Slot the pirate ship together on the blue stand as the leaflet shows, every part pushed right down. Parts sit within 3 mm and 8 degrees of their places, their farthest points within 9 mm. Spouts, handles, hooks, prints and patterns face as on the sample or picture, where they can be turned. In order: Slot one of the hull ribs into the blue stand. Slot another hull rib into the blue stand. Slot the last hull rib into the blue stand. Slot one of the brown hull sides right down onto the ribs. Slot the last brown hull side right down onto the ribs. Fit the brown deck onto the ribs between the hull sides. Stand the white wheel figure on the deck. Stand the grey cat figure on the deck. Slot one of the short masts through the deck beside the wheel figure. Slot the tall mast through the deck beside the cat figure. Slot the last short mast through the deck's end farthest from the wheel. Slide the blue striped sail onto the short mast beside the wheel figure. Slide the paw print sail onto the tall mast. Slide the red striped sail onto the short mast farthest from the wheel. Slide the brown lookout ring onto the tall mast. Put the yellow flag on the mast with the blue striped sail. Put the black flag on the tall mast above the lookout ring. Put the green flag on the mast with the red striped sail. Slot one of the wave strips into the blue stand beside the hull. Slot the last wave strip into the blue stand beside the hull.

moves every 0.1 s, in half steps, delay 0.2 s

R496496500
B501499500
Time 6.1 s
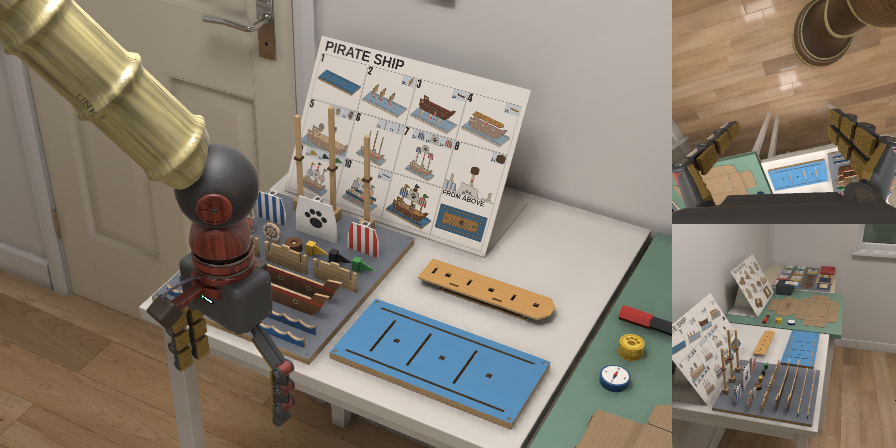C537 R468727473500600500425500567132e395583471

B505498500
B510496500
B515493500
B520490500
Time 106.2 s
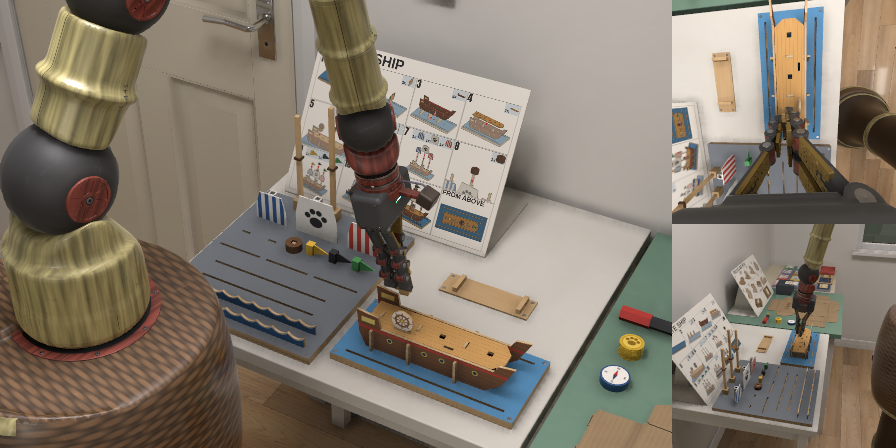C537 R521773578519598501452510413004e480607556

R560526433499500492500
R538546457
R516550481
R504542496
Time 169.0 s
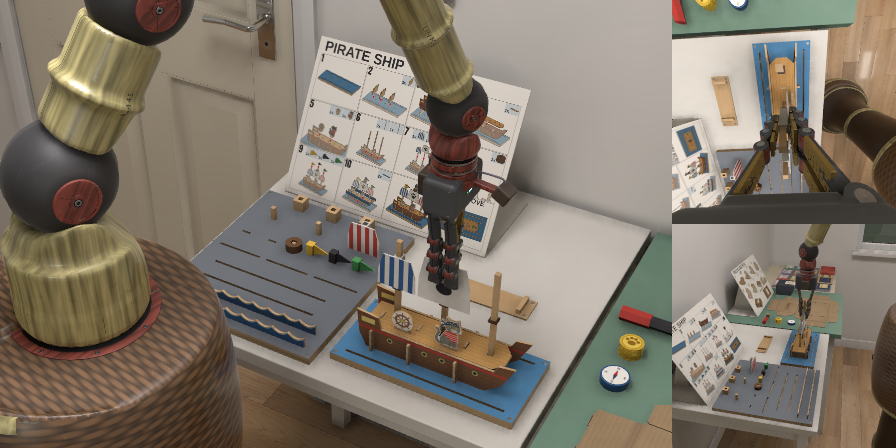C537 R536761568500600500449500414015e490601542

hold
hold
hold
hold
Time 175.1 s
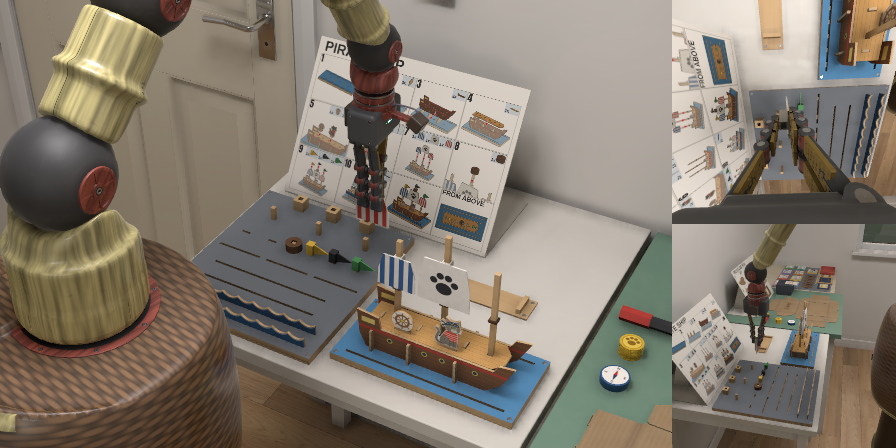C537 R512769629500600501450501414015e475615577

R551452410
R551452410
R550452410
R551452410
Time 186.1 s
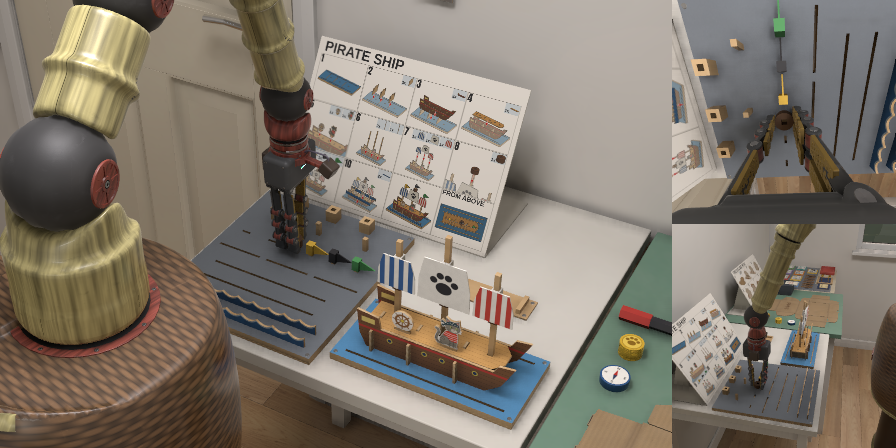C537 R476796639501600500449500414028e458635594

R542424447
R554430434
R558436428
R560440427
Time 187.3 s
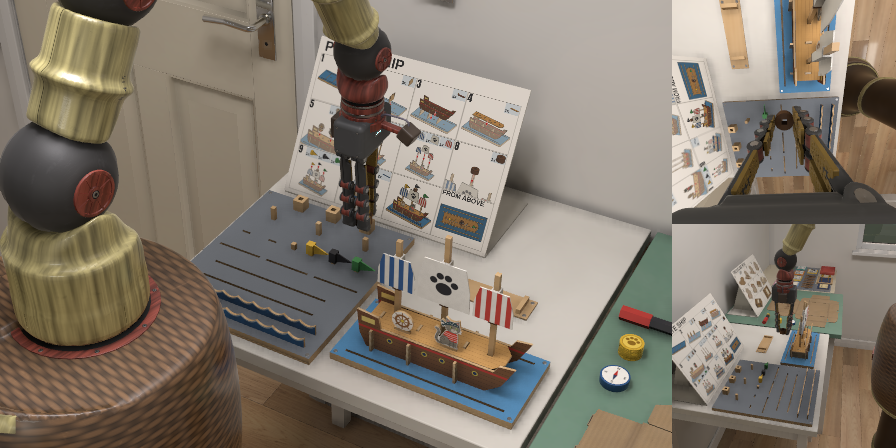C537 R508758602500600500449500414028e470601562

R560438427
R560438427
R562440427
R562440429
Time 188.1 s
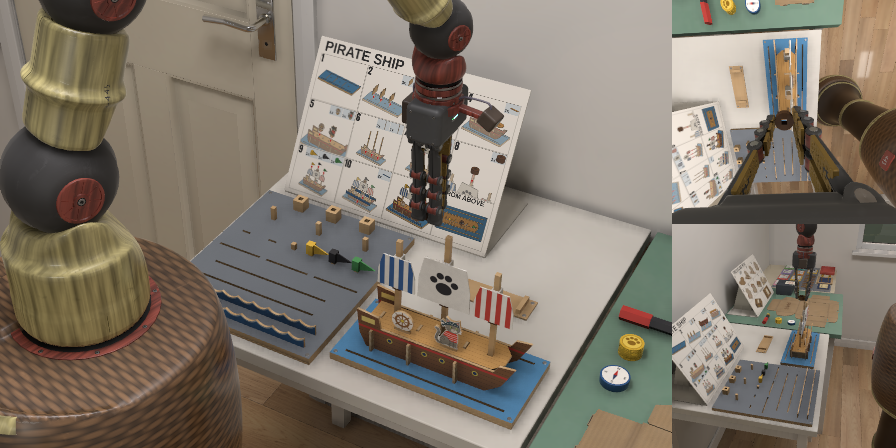C537 R532735573500600500449500414028e473587537

R509520491
R498514498
R496502500
R496496500
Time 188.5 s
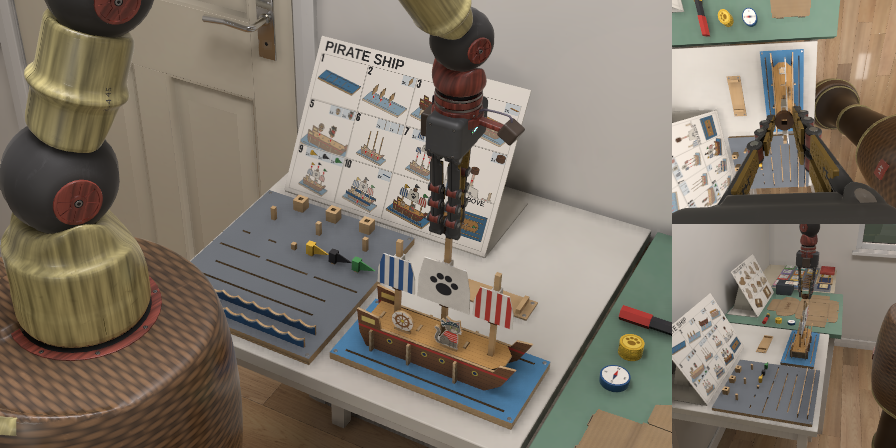C537 R537738568500600499449500414028e477588535

hold
hold
hold
hold
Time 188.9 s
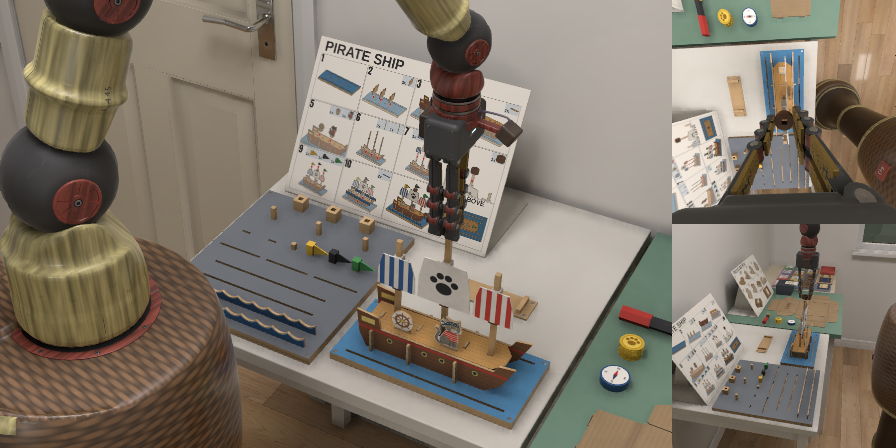C537 R536738568501600500449500414028e477588535

R496498502
hold
R496496500
hold
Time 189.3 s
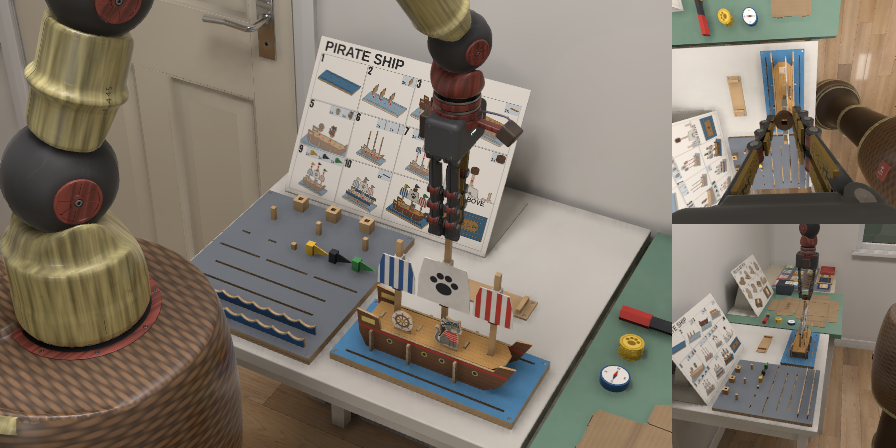C537 R536738569500600500449500414028e477588535

hold
R498506498
R500514498
R498518498
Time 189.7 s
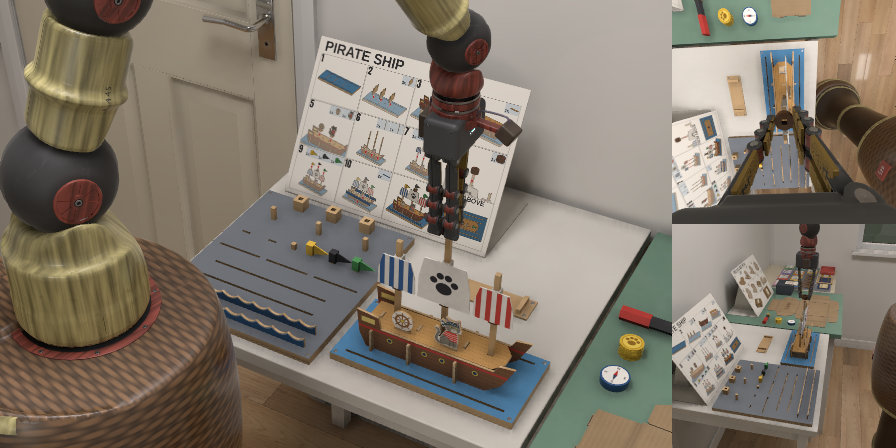C537 R536738569500600500449500414028e477588535

R498518498
R496528498
R496538500
R496540500
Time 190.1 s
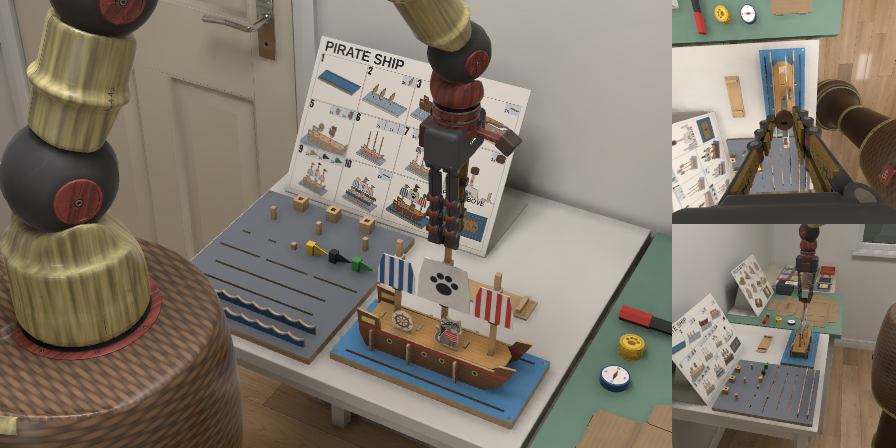C537 R536742569500600500449500414028e479590536

R498536500
R498528498
R496522498
R496512498
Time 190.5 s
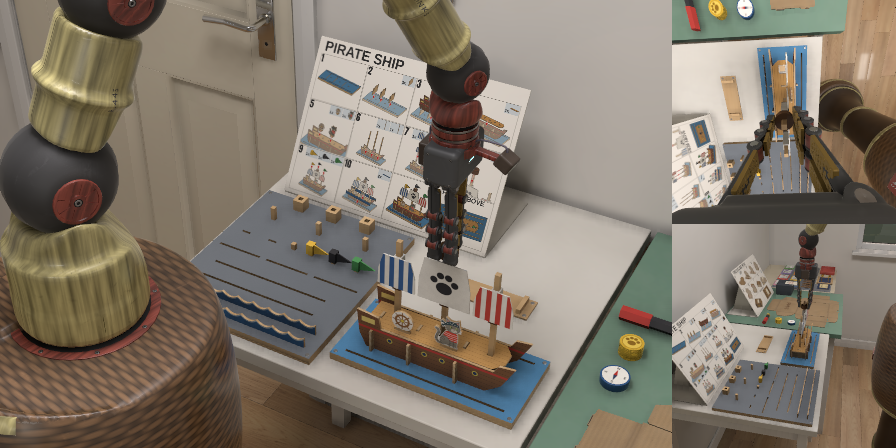C537 R536750569500600499449500414028e483595538

hold
hold
R496500498
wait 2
R496500498500500500511
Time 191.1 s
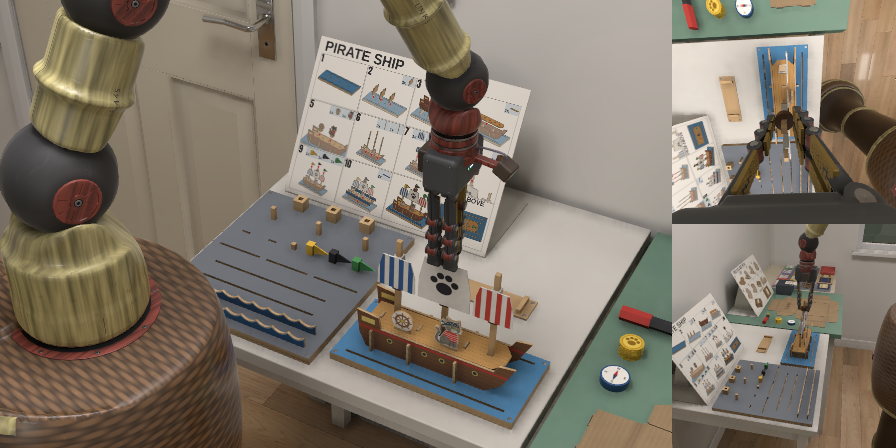C537 R536752569501600500449500414028e484596539

hold
hold
hold
hold
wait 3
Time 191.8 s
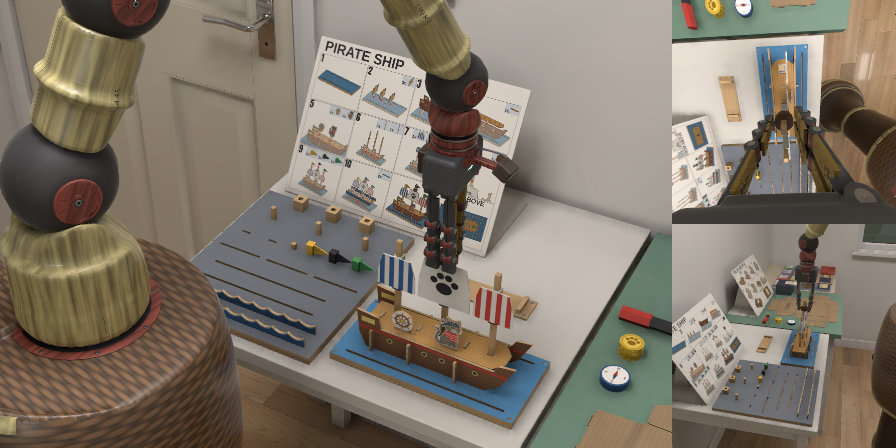C537 R536752569501600500449500414038e484597539

R498490498
R498478500
R498458500
R498432500
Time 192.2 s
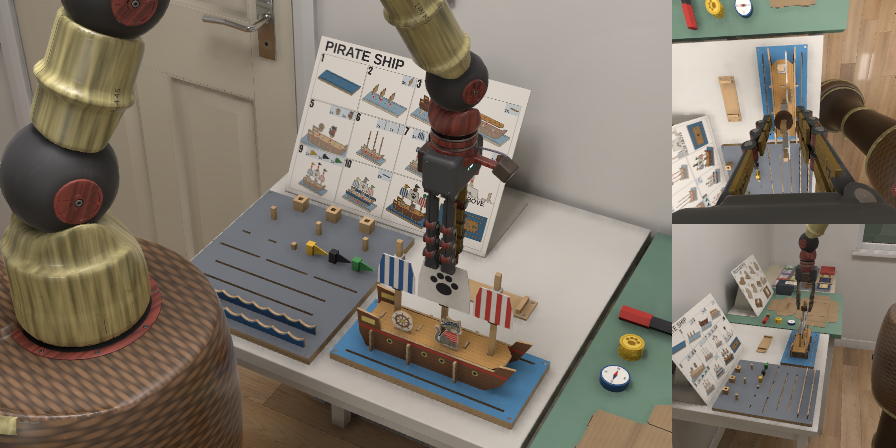C537 R536751569501600500449500414039e484596539

R489422513500500500486
R471430536
R453468554
R446514568500500502500
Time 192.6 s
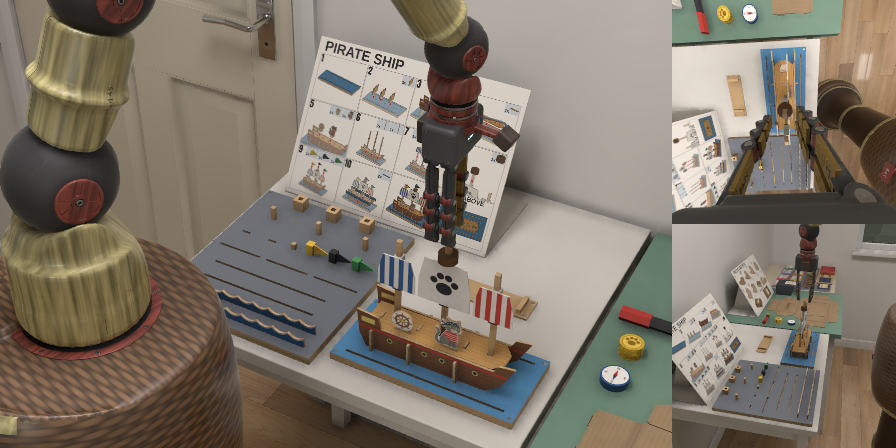C537 R535739571501600500449500414039e478590536

R442552572
R442564572
R442562570
R442558568504500502500
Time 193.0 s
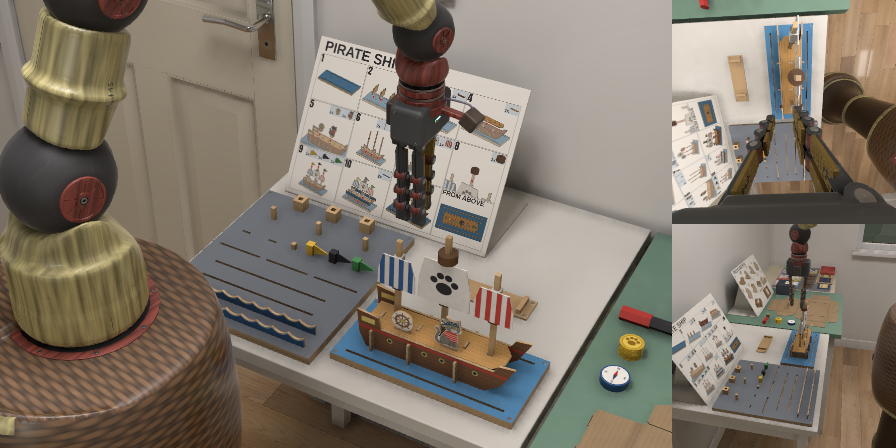C537 R524743584500600499449499414026e474590543

R440558567
R440560567
R442562570
R444562570
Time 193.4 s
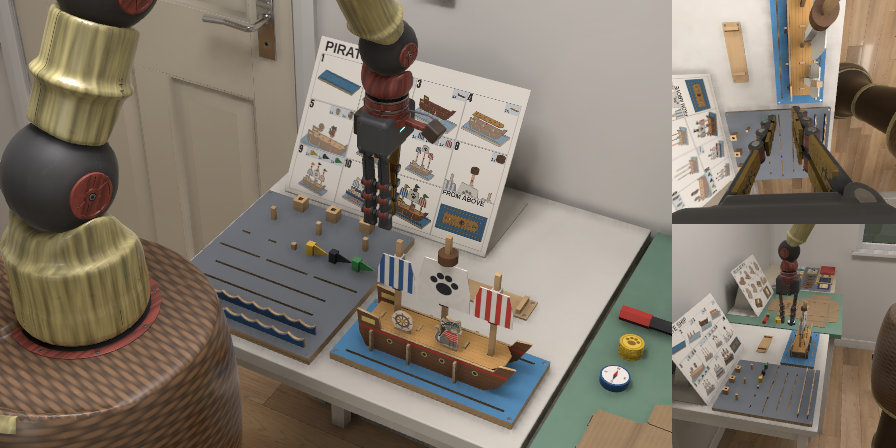C537 R512756599499600499449499414025e473598555

R444562570504500502500
R444562568
R444560566
R444560568
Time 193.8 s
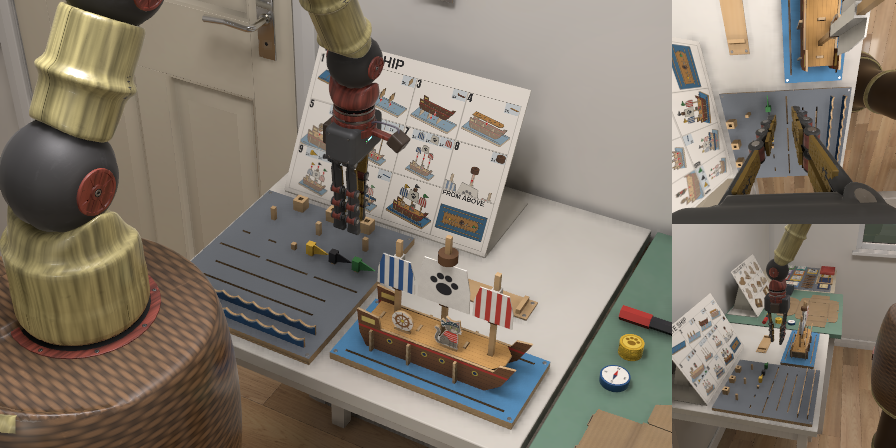C537 R501769614498600500449499414025e470608569

R444562566
R447568564504500502500
R458570553
R473570534
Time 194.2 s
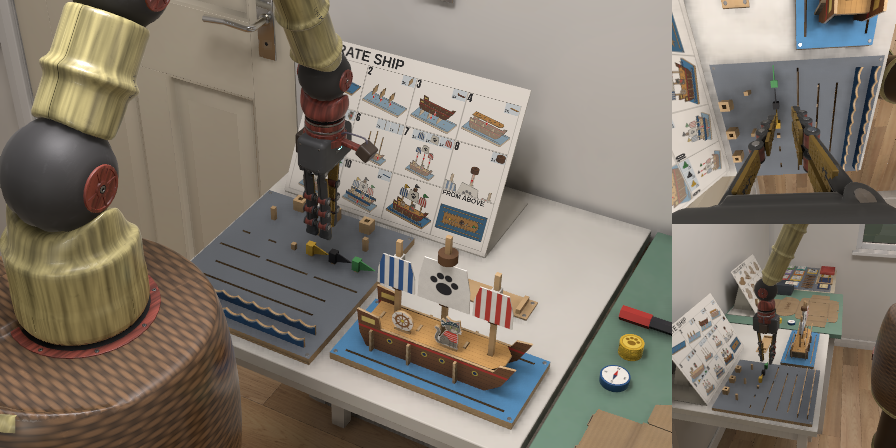C537 R489782628498600500449499414025e466620581

R487560517
R496542504
R500522498
hold
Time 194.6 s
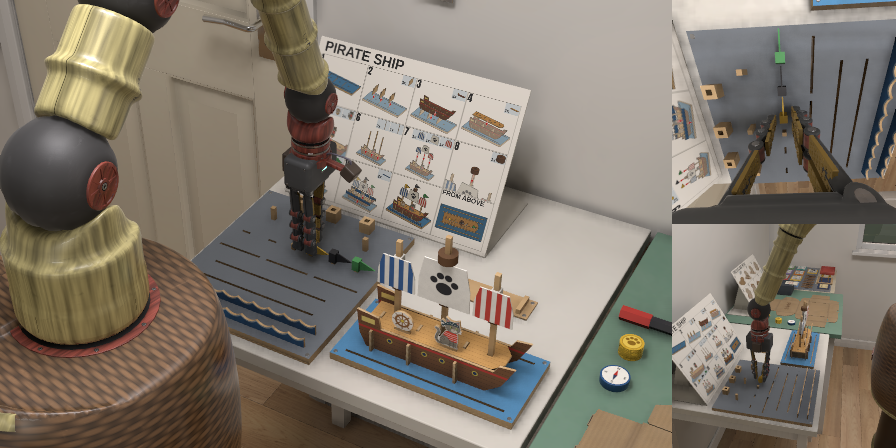C537 R484796635497600501449499414025e464633590

hold
R500496498
hold
hold
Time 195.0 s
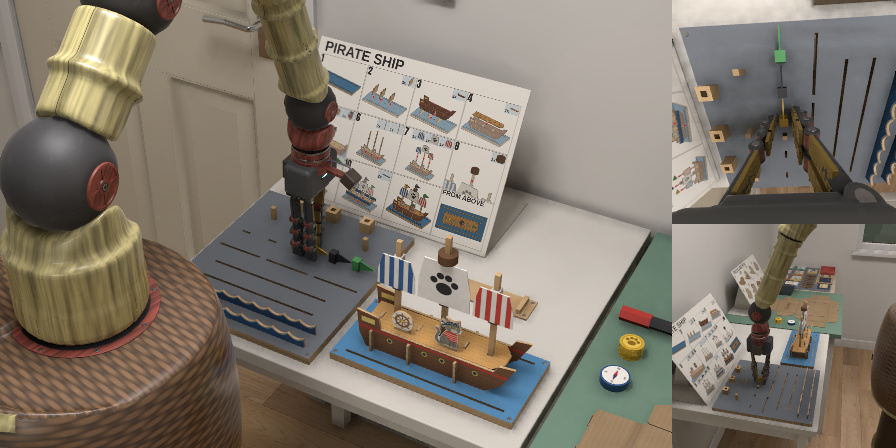C537 R484798635497600502449500414025e464636590

hold
R500496496
hold
R500496496
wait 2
R500496498500498500485
hold
R500496498500500500500
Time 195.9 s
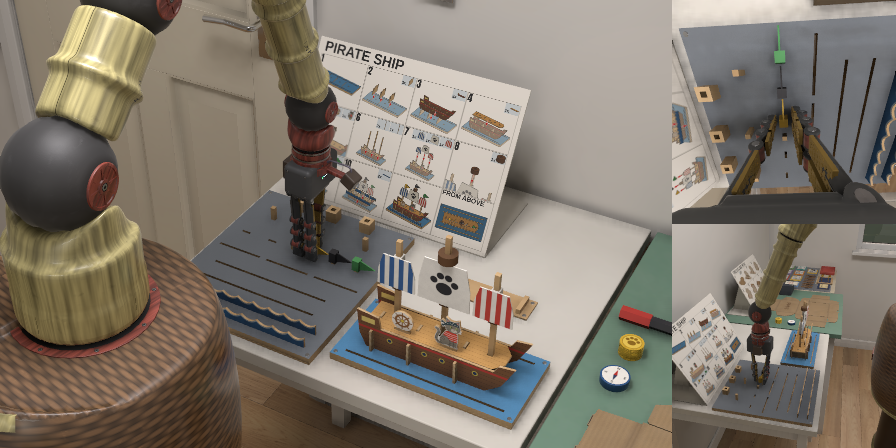C537 R484798635497600502449500414025e464636590

hold
hold
hold
hold
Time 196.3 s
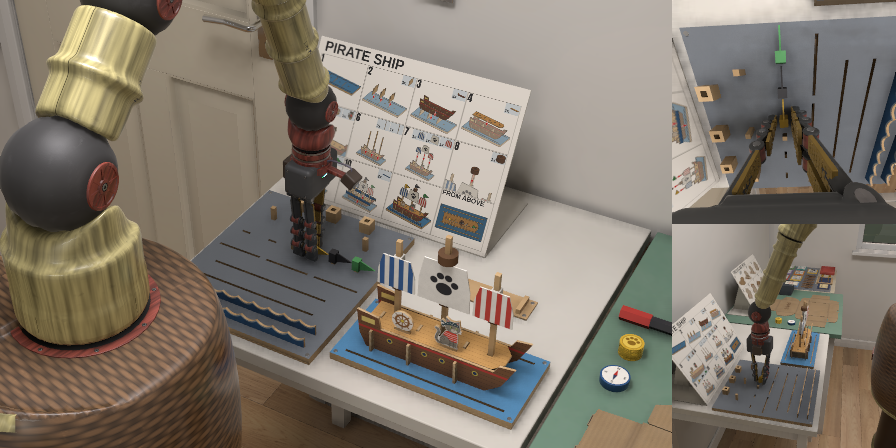C537 R484798635497600501450500414021e464636590

R500496496500500500496
R500496496500500500496
hold
R500490498
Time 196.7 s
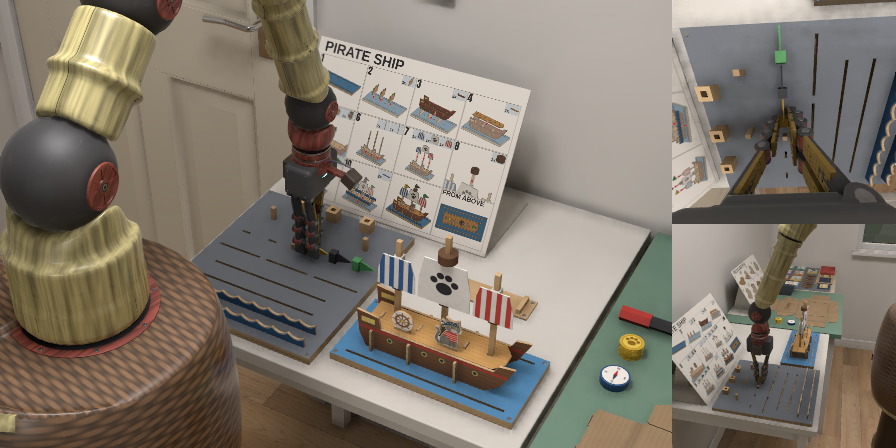C537 R484798635497600501450500414013e464636590

R498478498
R503460492
R509442483
R521428464500500500504
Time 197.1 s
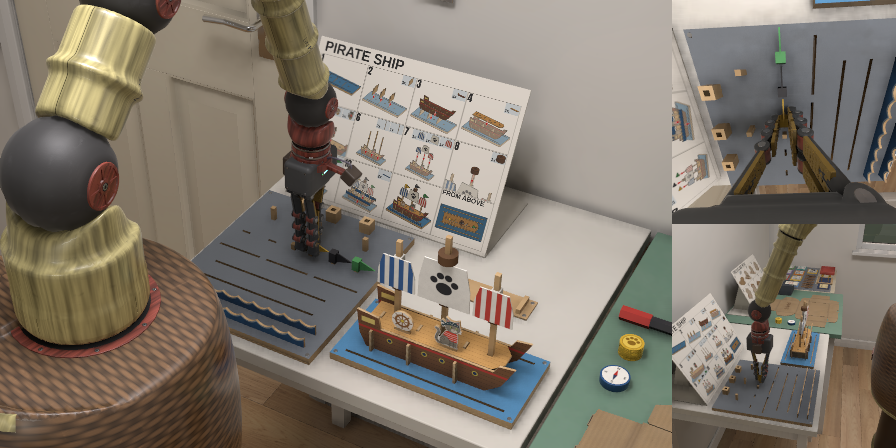C537 R484796635497600501450500414013e464634590

R535424441
R544424425
R549426420498500500500
R549428420
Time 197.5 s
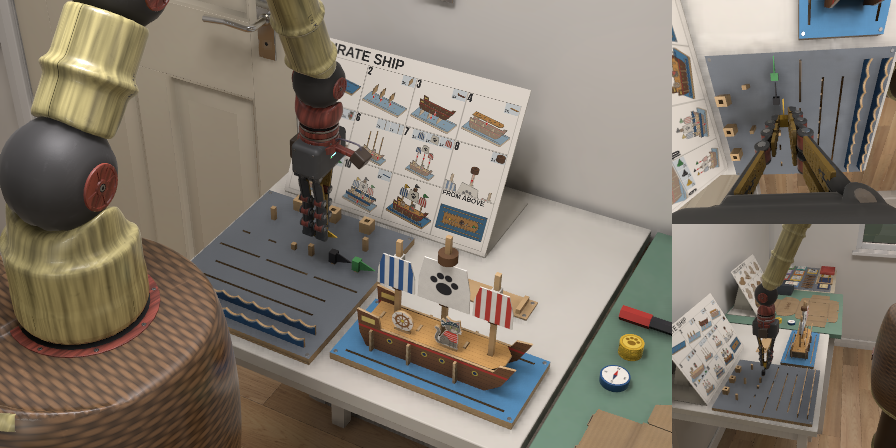C537 R489782626498600502450501414013e465622582

R549428422
R549428422496500498500
R549426420
R549428418
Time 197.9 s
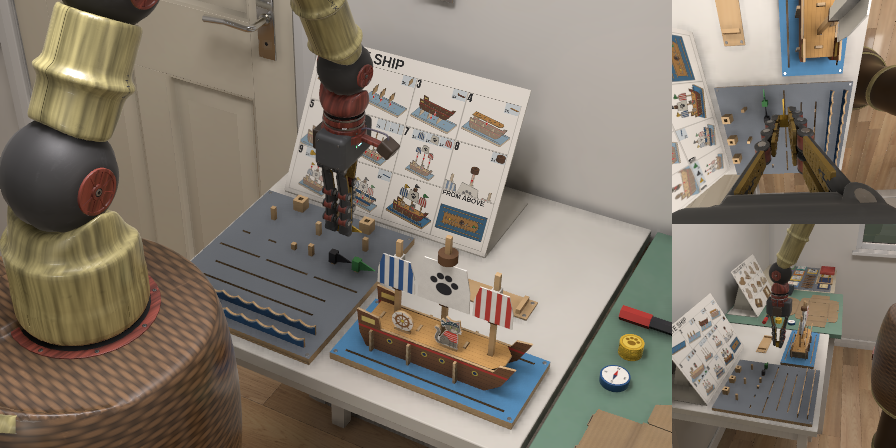C537 R499767610498600502450501414013e469608569

R551428418
R551428418498500498500
R551428418
R546444426
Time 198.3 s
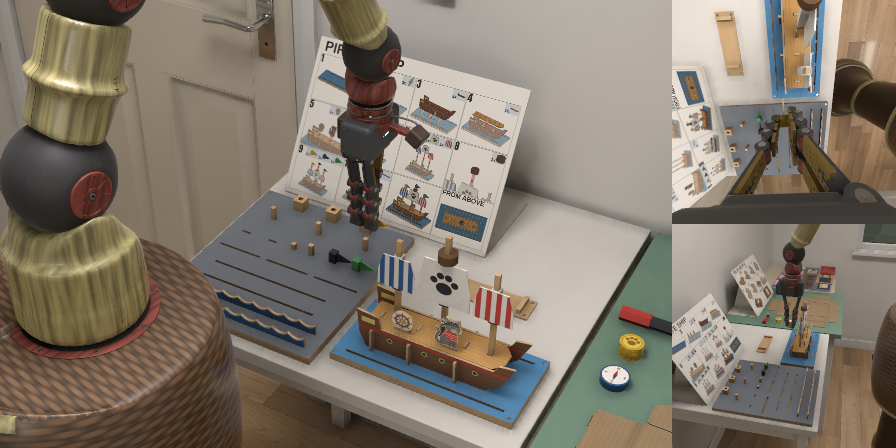C537 R509753594499600501450501414013e470597554

R539468437
R526496456496500500500
R514516479
R502518496
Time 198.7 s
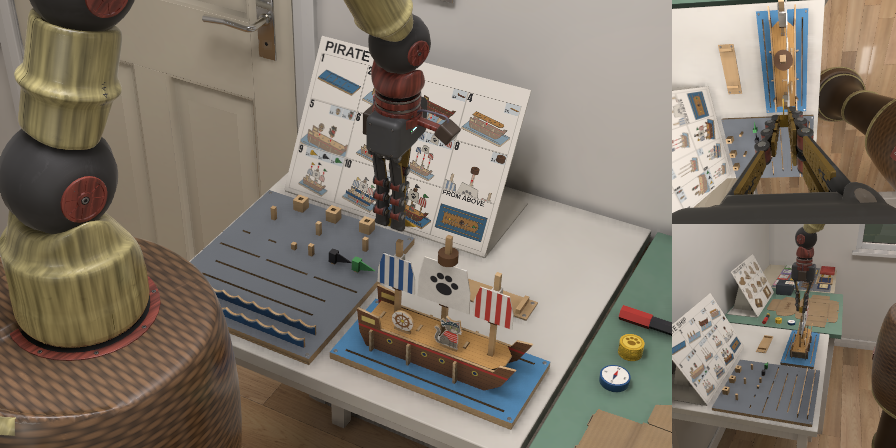C537 R518744580499600501450500414013e470589542

R498510500
hold
hold
hold
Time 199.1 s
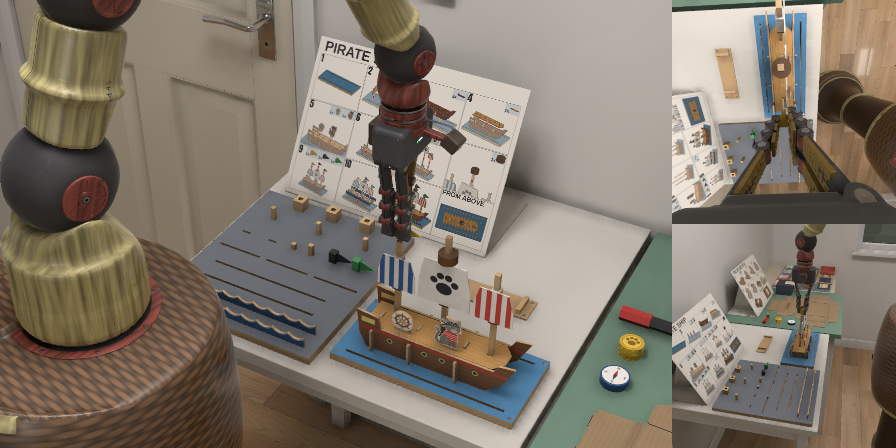C537 R519747579500600499450499414013e472591543

hold
hold
hold
R498498500
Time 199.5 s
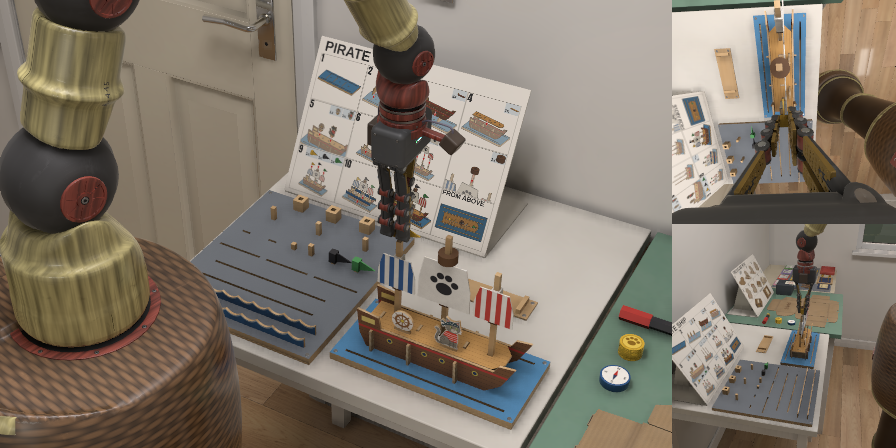C537 R519747579500600500450500414013e472591542

hold
hold
hold
R500504498
R502512498
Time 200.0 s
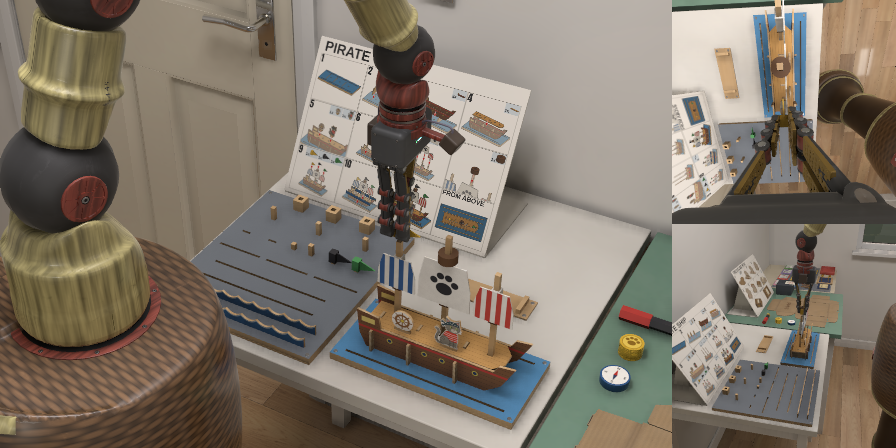C537 R519747579500600500450500414013e472591543

R502516498
R500516498
R498516498
R496518498
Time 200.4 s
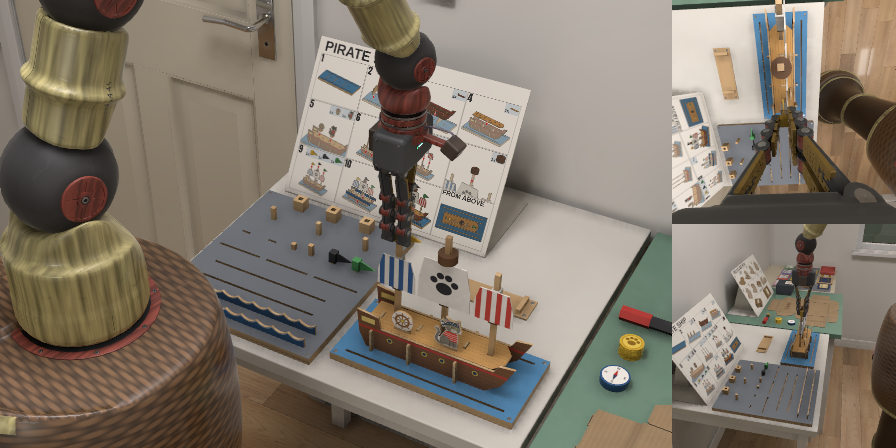C537 R519750579499600500450499414013e474593544

R496518496500498500500
R496518496
R498512498
R498504498500500498500
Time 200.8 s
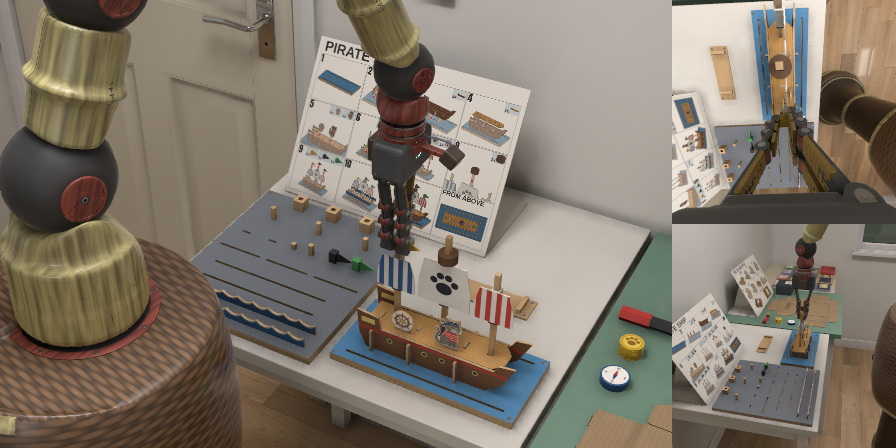C537 R519754579499600500450499413013e476595545

R496502498
R496500498
hold
hold
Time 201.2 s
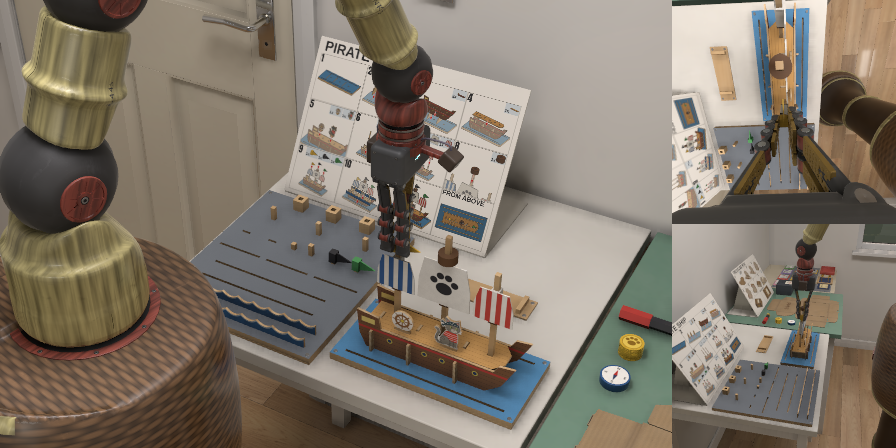C537 R519754579500600500450500413013e476595545

R498500498500500500510
hold
hold
hold
hold
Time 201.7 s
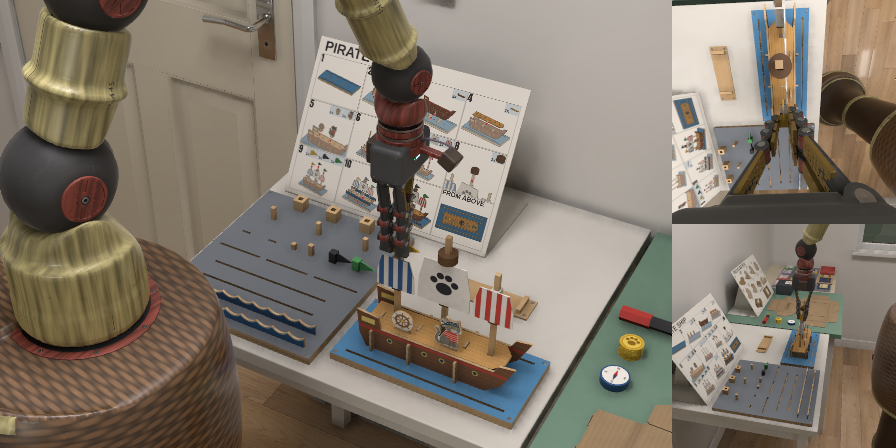C537 R519755579500600499450500413016e476595545

hold
R498490498
R498478498
R496460506
R488442521500500500503
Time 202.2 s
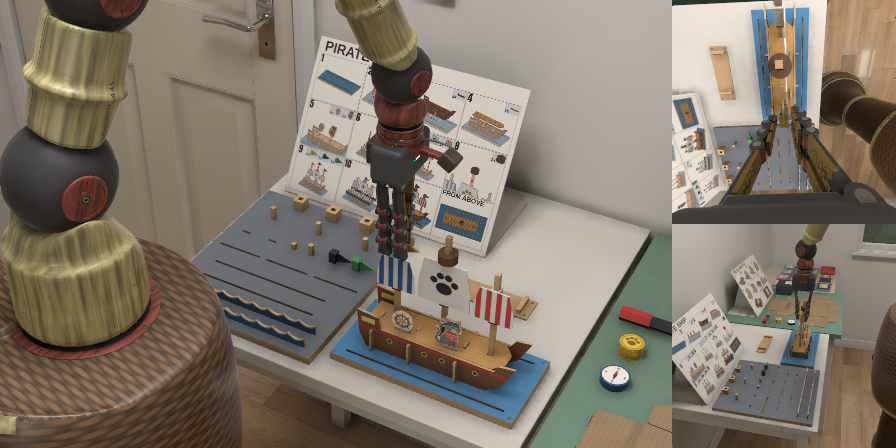C537 R519754579500600499450500413023e475595545

R476456544
R464498569502500502500
R457538583
R459556587502500502503
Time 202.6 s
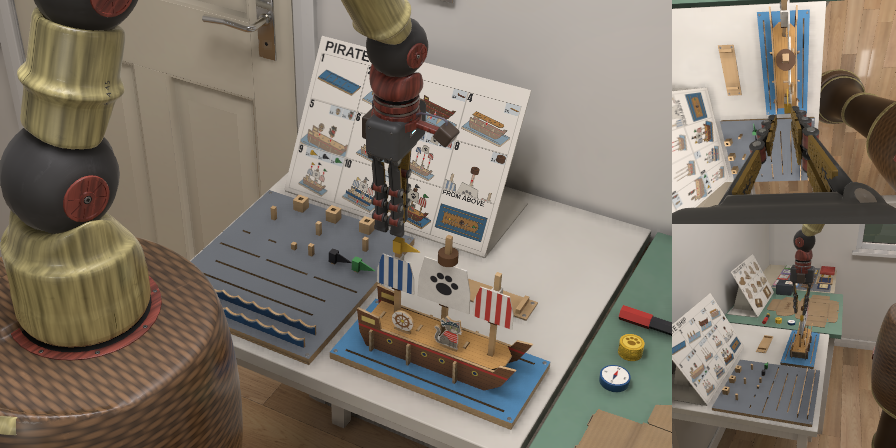C537 R517745583501600500450500413023e470590544

R457560583502500502500
R455560581
R455560579
R455560579504500502500
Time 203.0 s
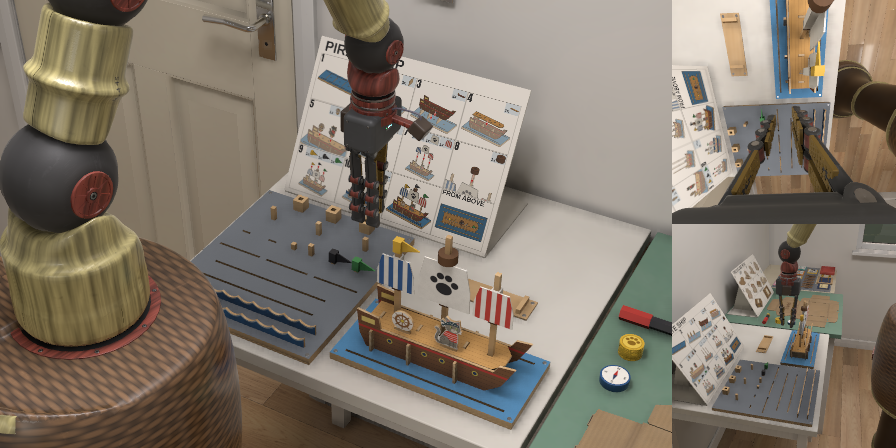C537 R508756601499600500450499413026e470599558

R460564577
R462568575504502502500
R467580564
R474592546
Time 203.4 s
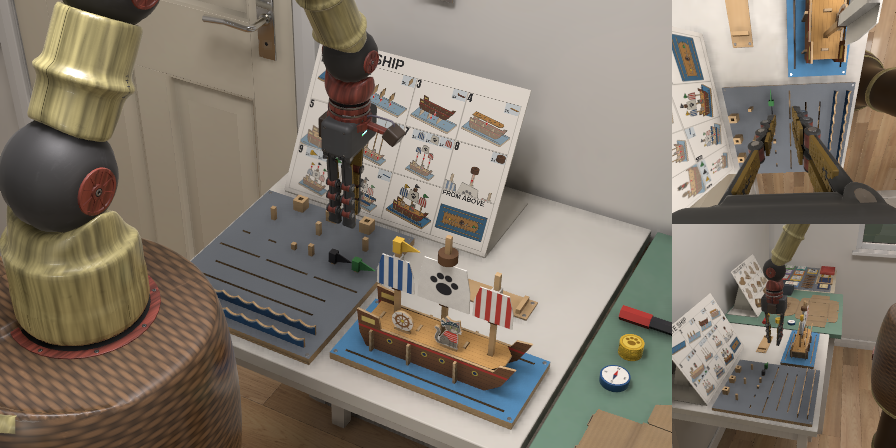C537 R499768618498600500450499413026e468610571

R486596525
R493588509
R498570500
R500548496
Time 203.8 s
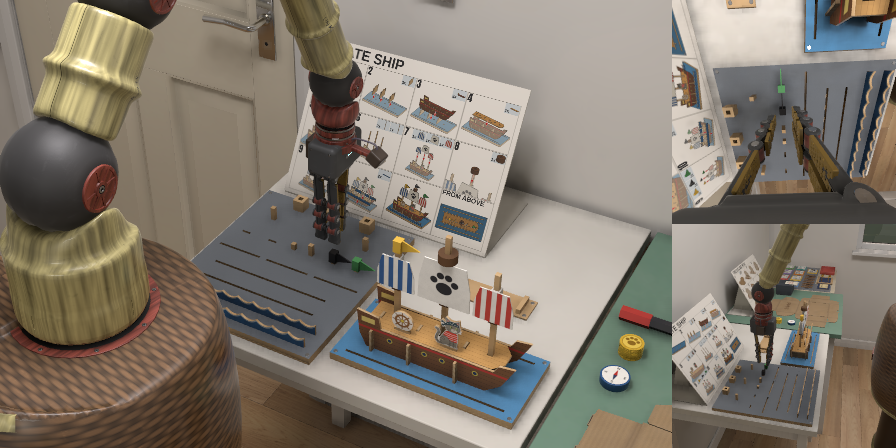C537 R494787629497600500450499414026e469626583

R500524496
hold
hold
hold
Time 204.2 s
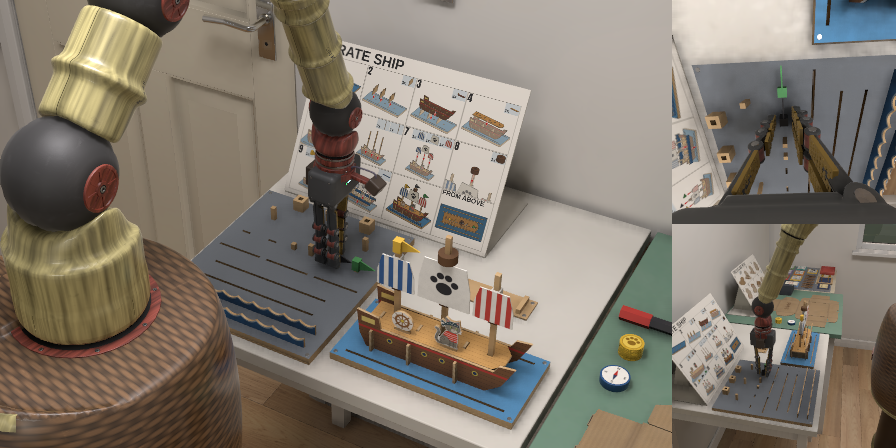C537 R494798629497600501450499414026e470636586

hold
R502498496
hold
hold
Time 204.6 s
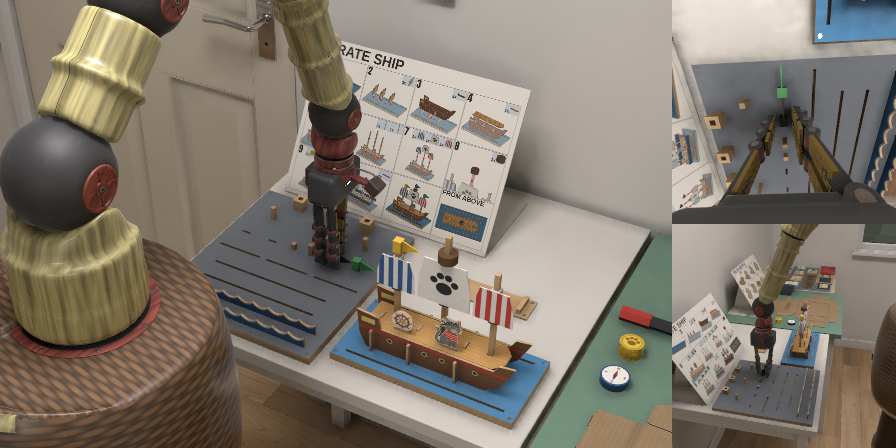C537 R494798629497600501450500414026e470636586

hold
R500496496500500500484
hold
R500496498
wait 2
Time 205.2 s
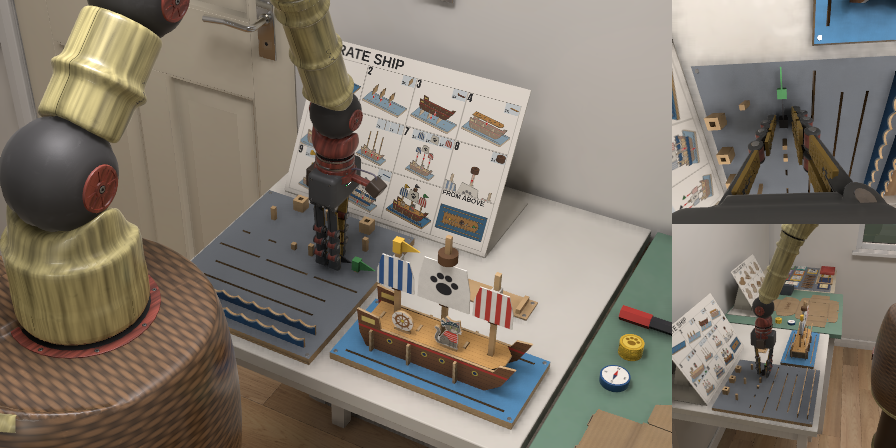C537 R494799629497600501450500414024e471636586

hold
R500490496500500500496
R500476496500500500496
R503458492
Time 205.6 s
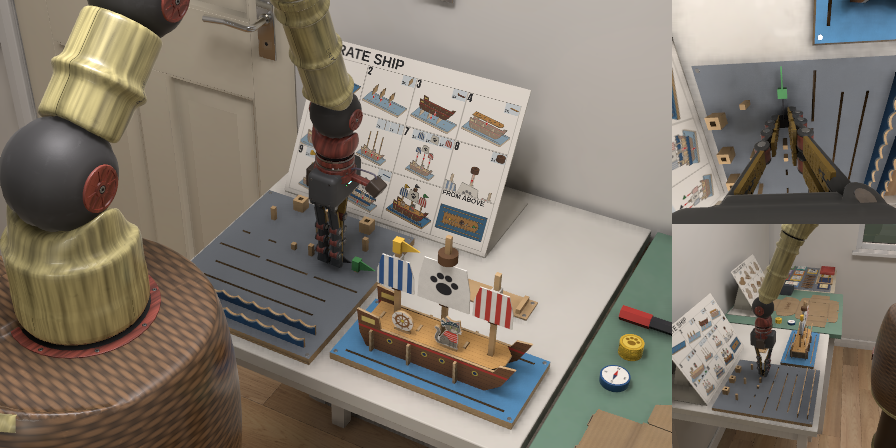C537 R494798629497600501450500414013e471636586

R509442483
R521430466
R536422447
R548422432
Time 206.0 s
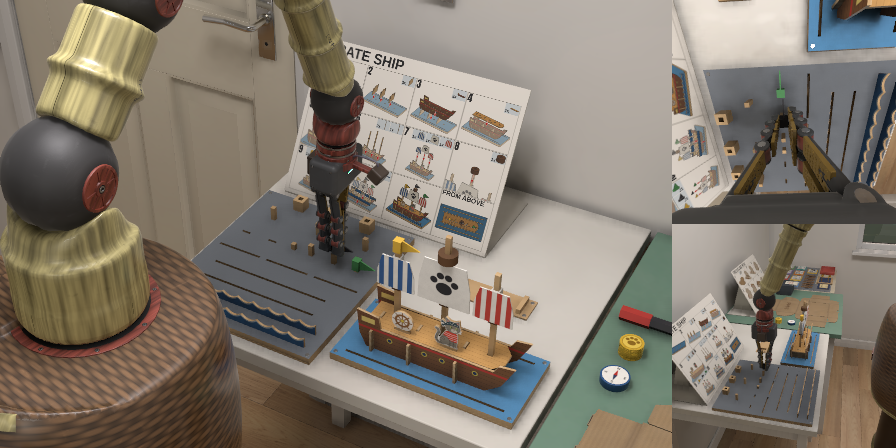C537 R495790627498600502449500414013e470630583

R552424424498500500500
R552424424
R550424426
R550426426
